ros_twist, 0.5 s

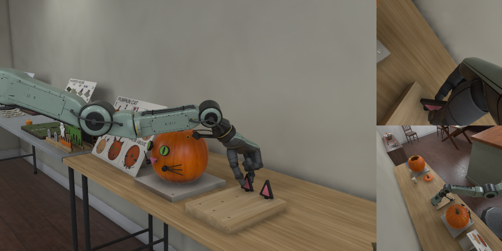R 927 -5 821, 18 -25 -95, 80 60 0, 9, tips 20 36 149, 21 76 150, 8 52 90, -13 48 80. Base. Camera 661 -1173 1244, 6 98 -20, 100 -6 1

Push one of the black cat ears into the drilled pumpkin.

twist: {linear: {x: 0.000, y: 0.000, z: 0.000}, angular: {x: 0.00, y: 0.00, z: 0.00}}
gripper: {position: 0.000}
thumb: {thumb_x: 0.000, thumb_y: 0.014, thumb_z: 0.000}
index: {index_x: 0.003, index_y: -0.018, index_z: 0.000}
middle: {middle_x: 0.000, middle_y: 0.000, middle_z: 0.000}
ring: {ring_x: 0.000, ring_y: 0.000, ring_z: 0.000}
cmd_vel: {linear: {x: 0.000, y: 0.000}, angular: {z: 0.000}}
